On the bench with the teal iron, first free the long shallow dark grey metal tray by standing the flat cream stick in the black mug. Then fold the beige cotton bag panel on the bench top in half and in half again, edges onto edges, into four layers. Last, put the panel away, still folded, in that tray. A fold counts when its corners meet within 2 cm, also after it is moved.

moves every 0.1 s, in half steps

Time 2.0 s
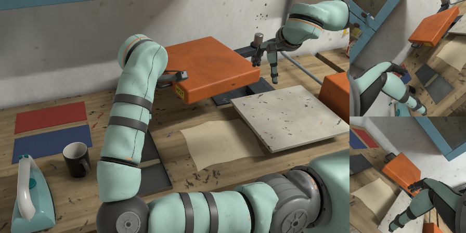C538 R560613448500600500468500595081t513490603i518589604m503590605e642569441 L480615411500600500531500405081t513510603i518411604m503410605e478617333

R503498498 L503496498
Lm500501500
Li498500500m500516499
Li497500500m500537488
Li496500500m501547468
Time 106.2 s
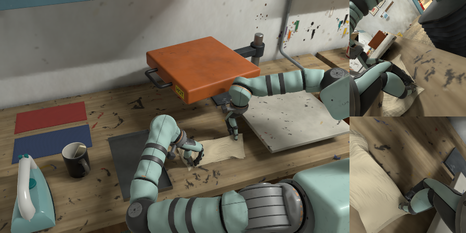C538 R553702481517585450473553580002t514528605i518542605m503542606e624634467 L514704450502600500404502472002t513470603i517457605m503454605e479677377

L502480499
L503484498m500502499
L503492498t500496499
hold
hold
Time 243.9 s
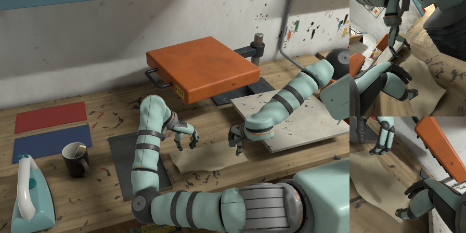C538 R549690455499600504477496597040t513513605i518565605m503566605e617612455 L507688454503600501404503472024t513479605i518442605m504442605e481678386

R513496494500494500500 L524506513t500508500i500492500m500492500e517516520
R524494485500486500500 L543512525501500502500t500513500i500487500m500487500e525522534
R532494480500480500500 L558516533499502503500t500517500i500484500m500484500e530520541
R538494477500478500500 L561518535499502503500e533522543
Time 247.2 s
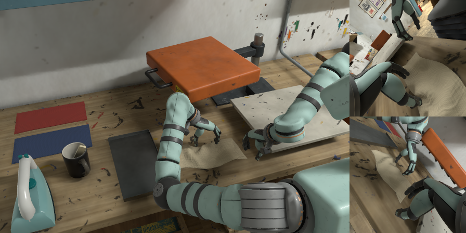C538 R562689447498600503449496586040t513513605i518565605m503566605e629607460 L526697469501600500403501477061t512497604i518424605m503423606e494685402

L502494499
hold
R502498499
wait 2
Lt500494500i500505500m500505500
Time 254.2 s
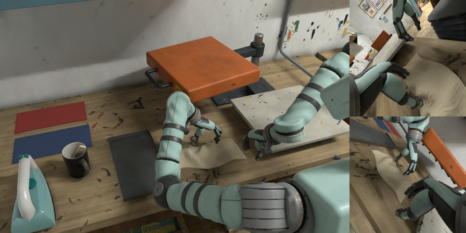C538 R562689447498600503449496586040t513513605i518565605m503566605e629607460 L526697469502600500403502477063t513498605i518424605m503423605e494685402

L502516499500498500500
L502524499
L503526501
L503522501501498502500
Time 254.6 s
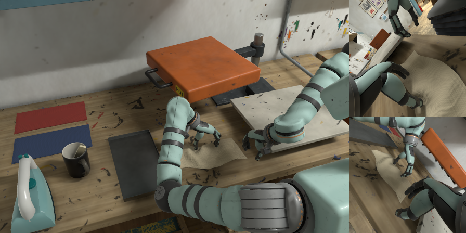C538 R562689447498600503449496586040t513513605i518565605m503566605e629607460 L526701469502600500403502476063t513498605i518424605m503423605e496688401

L502516499
L502508499500500500500
hold
Lt500499500
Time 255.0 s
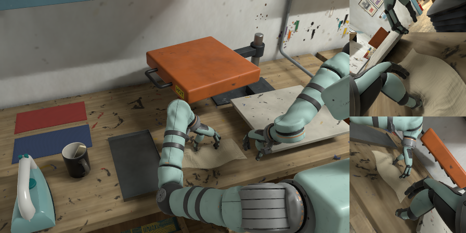C538 R562689447498600503449496586040t513513605i518565605m503566605e629607460 L526704469501600500403501476063t513499605i518424605m503424605e496689400

Lm500500501
hold
Lt500495500i500505500m500505501
L502504499
Lt500495500i500505500m500505500e511508503
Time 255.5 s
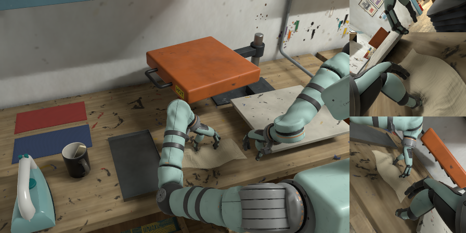C538 R562689447498600503449496586040t513513605i518565605m503566605e629607460 L526704469501600500403502476058t513497604i518428605m503426605e496689400

Lt500494500i500505500m500505500
Li500505500m500505500
Lt500494500i500505500m500505500
Lt500494500i500505500m500505500
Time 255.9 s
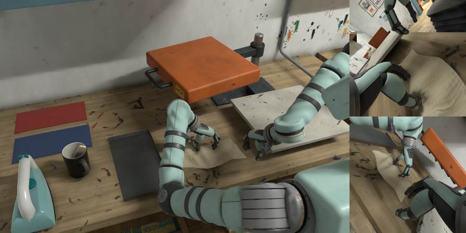C538 R562689447498600503449496586040t513513605i518565605m503566605e629607460 L526704469501600500403501476052t513495604i518432605m503430605e497690401

Lt500494500i500505500m500505500
Lt500494500i500505500
Lt500494500i500505500m500505500
Lt500494500i500505500
Lt500494500i500505500m500504500
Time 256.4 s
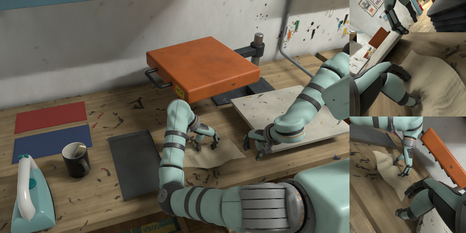C538 R562689447498600503449496586040t513513605i518565605m503566605e629607460 L526704469501600500403501476046t513494604i518436605m503434605e497690401

Lt500493501i500506500m500504501
Lm500504501
Lt500494500i500507499m500505500
Lt500500499i500507500m500506500
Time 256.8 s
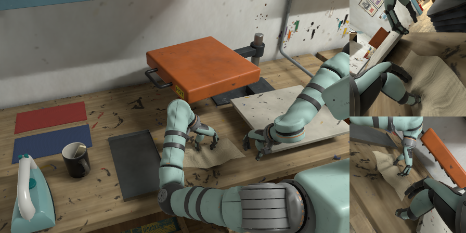C538 R562689447498600503449496586040t513513605i518565605m503566605e629607460 L526704469501600500403501476040t513492605i518442605m503437606e497690401

Li500506500
Li500505500m500501500
Li500507500
Lt500499501m500499500
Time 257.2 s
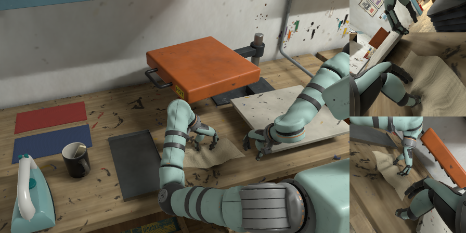C538 R562689447498600503449496586040t513513605i518565605m503566605e629607460 L526704469502600500403502476038t513493604i518446606m503440605e497690401

Lt500493501i500504499m500502500
Lt500488500i499506497m500504499
Lt501484498i499509496m500506498
Lt501484498m500505499
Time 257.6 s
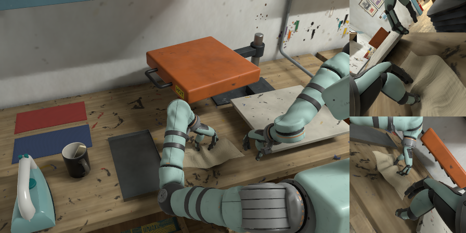C538 R562689447498600503449496586040t513513605i518565605m503566605e629607460 L526704469502600500403502476032t512490605i517451605m503442605e497690401

Li500505498m500505499
Lt501489499i500504500m500505500
Lt501490499i500504500
Li500504499m500505499
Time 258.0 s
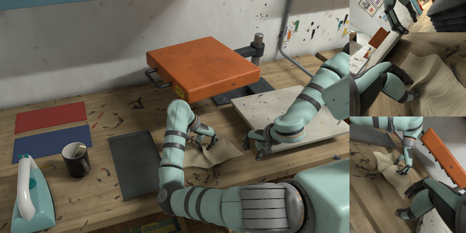C538 R562689447498600503449496586040t513513605i518565605m503566605e629607460 L526704469501600500403501476018t513481604i517457604m503445605e497690401

Lt501490498i500506499m500506499
Lm500506499
Lt501490498
Li499505498m500504499
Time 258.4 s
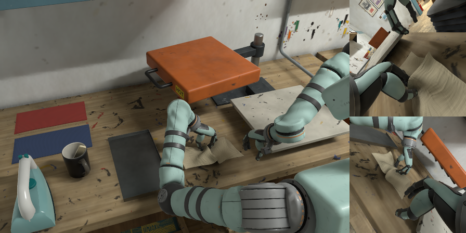C538 R562689447498600503449496586040t513513605i518565605m503566605e629607460 L526704469502600500403502476012t513478604i518459604m503449604e497690401

L499506498t500490498i499505498m500504499
Li499506499m500504500
hold
Lt500490498i500507498m501504500
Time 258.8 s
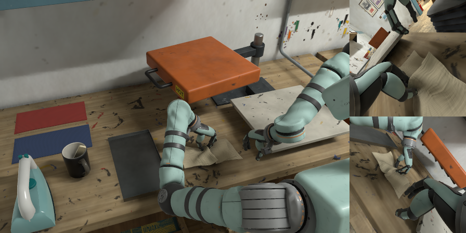C538 R562689447498600503449496586040t513513605i518565605m503566605e629607460 L526704469502600500403502476008t513477604i517460604m503452604e497690401

Lt501489497i500507497m501504499
Lt501488497m500504499
Lm500504499
hold
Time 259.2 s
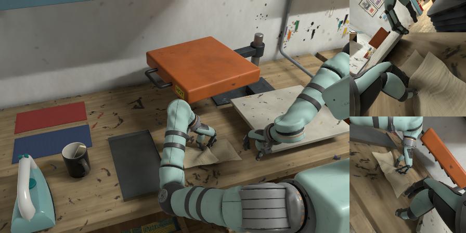C538 R562689447498600503449496586040t513513605i518565605m503566605e629607460 L526704469502600500403502476007t513477604i517462604m504454604e497690401

hold
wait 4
L499504498
L499502498
Lm500504499
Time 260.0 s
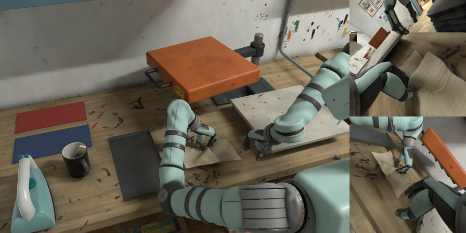C538 R562689447498600503449496586040t513513605i518565605m503566605e629607460 L526704469502600500403502476006t514476604i517462604m504454605e497690401

L499500498
Lt500488497i499507497
L499498498
hold
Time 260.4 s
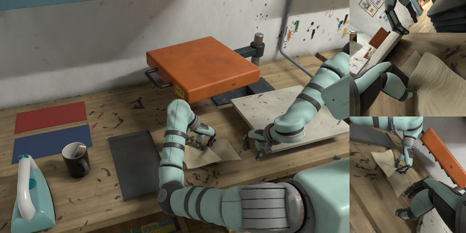C538 R562689447498600503449496586040t513513605i518565605m503566605e629607460 L526704469502600500403502476006t513476604i516461604m503454605e497689401

L502496499m500504498
L502484496t501488497
L502474492500498500500
L505468490i501508496m500503499
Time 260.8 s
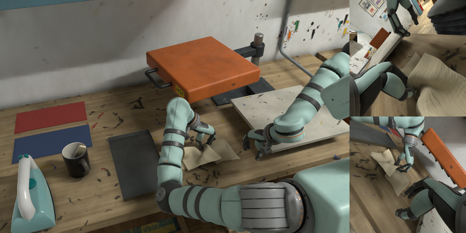C538 R562689447498600503449496586040t513513605i518565605m503566605e629607459 L526702469501600500403501475004t513475604i515462604m503456604e496688400

L505466490
L504468491500498500500
L505472492i502508497
L504482495
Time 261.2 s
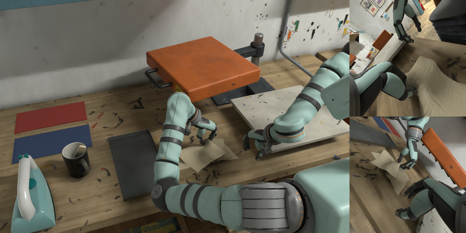C538 R562689447498600503449496586040t513513605i518565605m503566605e629607459 L526695467501600500403501474003t514474604i516461604m503457604e493684400

hold
Li498507497
Lt500492498i498504498m500501500
Lt500494499i498503499m500500501
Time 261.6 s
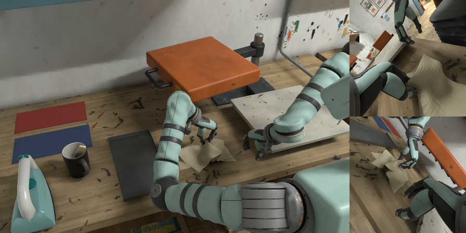C538 R562689447498600503449496586040t513513605i518565605m503566605e629607459 L527694467502600500403502474002t513474604i518462604m503458604e493684400

Lt500496500
Li500502499
Lt500497499
Lt500496499i500501499
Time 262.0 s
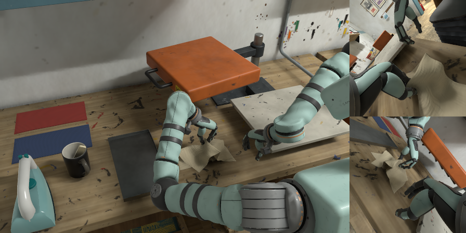C538 R562689447498600503449496586040t513513605i518565605m503566605e629607459 L527694467502600500403502474003t513476605i518463604m503457605e493684400

Lt500496499
hold
L500504500t500496499
L498514501
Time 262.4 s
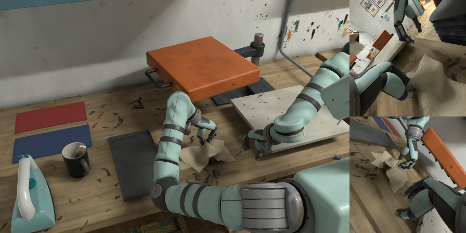C538 R562689447498600503449496586040t513513605i518565605m503566605e629607459 L526695467502600500403502474003t513476605i518463604m503457605e493684400

L497518502
L496520500
L496520500e513518502
L498518501
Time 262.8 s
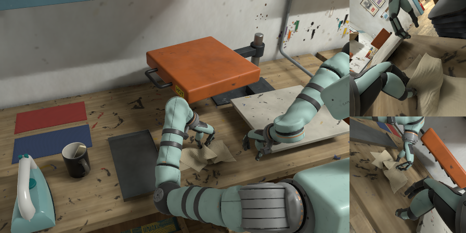C538 R562689447498600503449496586040t513513605i518565605m503566605e629607460 L525701468502600500403502474004t513476604i518463604m503457605e494687399

L500512500t500497499i500499500
L500504500t500497500
hold
hold
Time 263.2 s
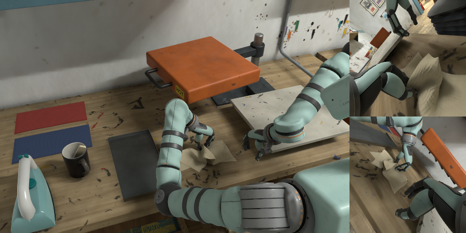C538 R562689447498600503449496586040t513513605i518565605m503566605e629607460 L525702468502600500403502474004t512476605i517463604m503457605e495689399

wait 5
Lm500500501
Lt500502500i501490503m500492502
Lt500510500i501479504m500482501
Lt500515500i500472502m500475500
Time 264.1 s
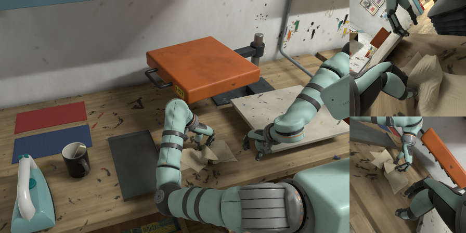C538 R562689447498600503449496586040t513513605i518565605m503566605e629607460 L525702468502600500403502474013t512479605i518457606m503450606e495689399

Li500475500m500481499
Lt500508499i500482498m500488499
Li500490498
hold
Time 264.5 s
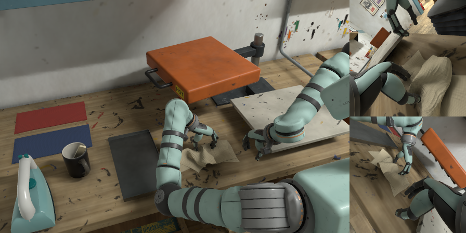C538 R562689447498600503449496586040t513513605i518565605m503566605e629607460 L525702468502600500403502474047t512491605i518432606m503431606e495689399

hold
hold
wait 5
L503494498
L502492499
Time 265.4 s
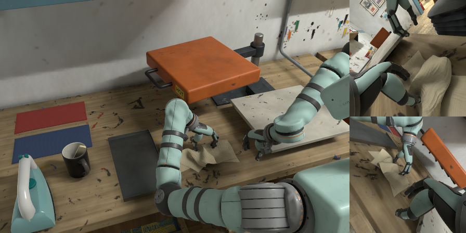C538 R562689447498600503449496586040t513513605i518565605m503566605e629607460 L525702468502600500403502474050t512492604i518429605m503429605e495689399

L502490499
L503486498
L503472493
L500458488
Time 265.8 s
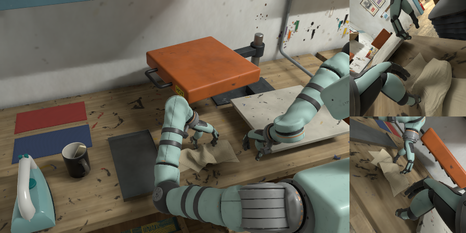C538 R562689447498600503449496586040t513513605i518565605m503566605e629607460 L524698467502600500403502474050t512492604i518429605m503429605e494687399

L494452483
L487454475500498500500
L474460462502496499500
L463466450501494497500e469488458
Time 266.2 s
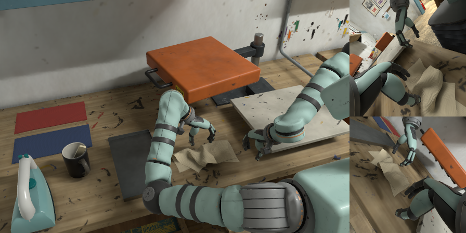C538 R562689447498600503449496586040t513513605i518565605m503566605e629607460 L520689461502600501404502472050t512492604i518429605m503429605e487681395

L462472453499494498500
L471480464499496498500
L487488482499498498500
hold
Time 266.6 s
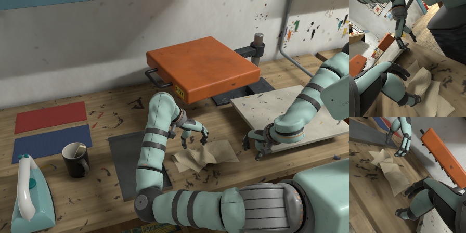C538 R562689447498600503449496586040t513513605i518565605m503566605e629607460 L514685454503600501405503469050t512492604i518429605m503429605e483679388

hold
hold
R498498504501504502500 L502498496502492499500
R494500509504506502500 L504502495503484498500
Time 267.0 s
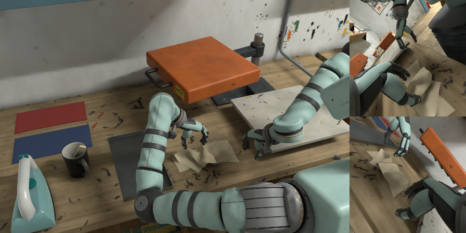C538 R561689448497600504451495587040t513513605i518565605m503566605e628607460 L514686454504600502406504465050t512492604i518429605m503429605e483679387

R489502513506508501500 L507504493504478495500
R488502519507510503500 L508504490506472494500
R488502522508510505500 L506506491506470494500e513538476
R488504519509510504500 L509506492506470494500
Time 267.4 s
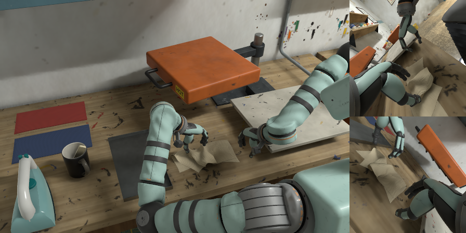C538 R558690453496599509457490590040t513513605i518565605m503566605e625608458 L515688453507599507416510446050t512492604i518429605m503429605e484686381

R486504520509510504500 L509506492506470494500
R486504520507510503500e483516499 L509506492506470494500
R486504520507510503500e486514499 L509506492506470494500
R486504520509510504500e481514495 L509506492506470494500
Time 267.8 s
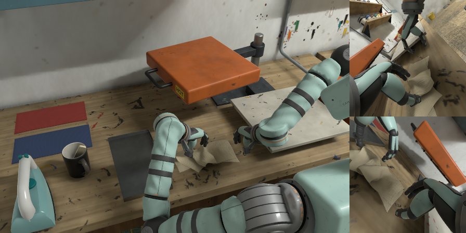C538 R554692458495599515465484592040t513513605i518565605m503566605e621610457 L517690452510599513432516429050t512492604i518429605m503429605e487693375

R486502520509510504500 L509506492506470494500
R486502520508510505500 L509506492506470494500
R486504520508510505500 L509506492507470496500e524532478
R486506520507510503500 L509506492507470496500e528532481
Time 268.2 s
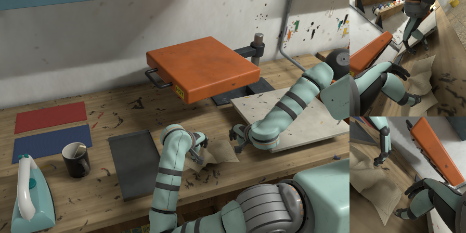C538 R550693463494597521473478594040t513513605i518565605m503566605e617613456 L518692450510597521451523416050t512492604i518429605m503429605e491700369

R486512520507510503500 L510514494504472495500e531534481
R487518517507508503500 L511524495502478496500e536536483
R489524513 L511530498502488499500
R494526509 L510530501
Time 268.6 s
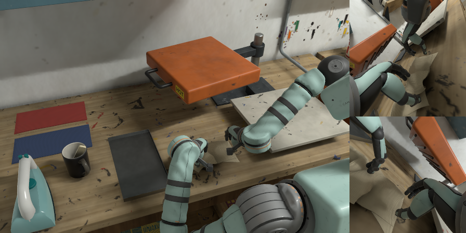C538 R547698466494597525477474594040t513513605i518565605m503566605e612617455 L520698450509597524464525410050t512492604i518429605m503429605e499707365

R498516504 L508518502500500500500
hold
R503498498
hold
